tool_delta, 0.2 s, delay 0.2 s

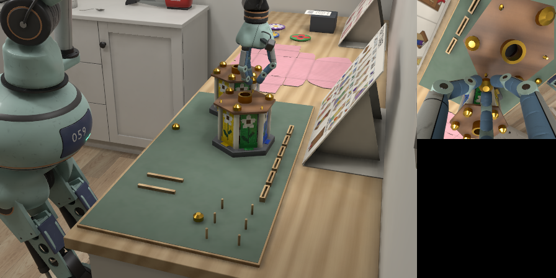R 116 464 1224, 0 100 0, -98 0 20, 16, tips 0 -16 146, 13 8 146, -14 8 146. Base. Camera 634, 0 46 89, 100 0 0

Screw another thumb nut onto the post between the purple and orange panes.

R500500507500500499485t500508497i489494494m511494494 B500500500
